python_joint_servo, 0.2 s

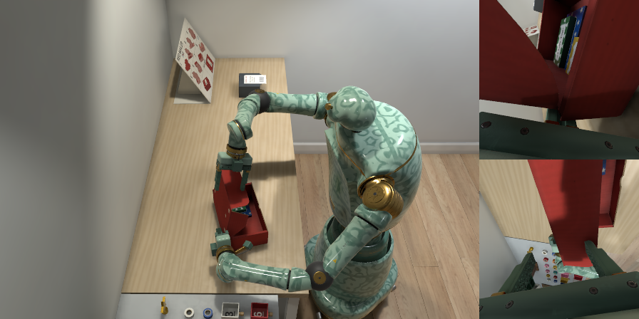R joints 113 10 -75 81 119 -100 6, 576 58 257, 24 36 -90, -96 -6 -28, 82. L joints 64 30 -48 64 144 -78 29, 628 96 57, 7 -95 -30, -1 30 -95, 0. Torso joints 208. Base. Camera 682 1051 1389, -10 -70 -71, -99 16 -2
right.servo_j([1.965, 0.178, -1.311, 1.410, 2.083, -1.740, 0.105])
right.gripper.move(0.082)
left.servo_j([1.125, 0.517, -0.845, 1.112, 2.520, -1.357, 0.513])
left.gripper.move(0.000)
torso.move(0.208)
base.move(0.000, 0.000, 0.000)

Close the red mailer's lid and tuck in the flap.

right.servo_j([1.923, 0.204, -1.329, 1.494, 2.031, -1.703, 0.140])
right.gripper.move(0.075)
